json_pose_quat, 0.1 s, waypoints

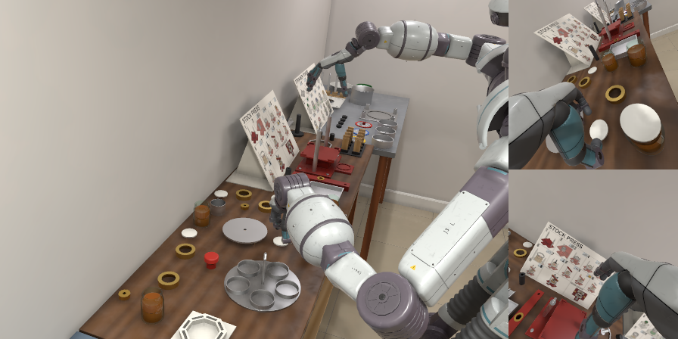R 619 -544 339, 0 0 -100, 100 0 0, 119, tips 21 -14 152, 30 130 154, 6 130 155. L 598 67 35, 0 0 -100, -54 84 0, 36, tips 23 -19 141, 23 -97 142, 8 -54 93. Base. Camera 307 1305 862, 27 -86 -43, -94 -33 7
{"right": {"position": [0.619, -0.544, 0.339], "rotation": [0.001, 0.707, 0.707, -0.001], "gripper": 0.119, "thumb": [0.021, -0.014, 0.152], "index": [0.030, 0.130, 0.154], "middle": [0.006, 0.130, 0.155]}, "left": {"position": [0.598, 0.067, 0.035], "rotation": [0.001, 0.280, -0.960, -0.001], "gripper": 0.036, "thumb": [0.023, -0.019, 0.141], "index": [0.023, -0.097, 0.142], "middle": [0.008, -0.054, 0.093]}, "base": [0.000, 0.000, 0.000]}

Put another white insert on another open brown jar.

{"right": {"position": [0.619, -0.545, 0.338], "rotation": [0.000, 0.707, 0.707, 0.000]}, "left": {"position": [0.598, 0.067, 0.032], "rotation": [0.000, 0.281, -0.960, 0.000], "thumb": [0.021, -0.020, 0.140], "middle": [0.008, -0.054, 0.092]}, "base": [0.000, 0.000, -0.001]}
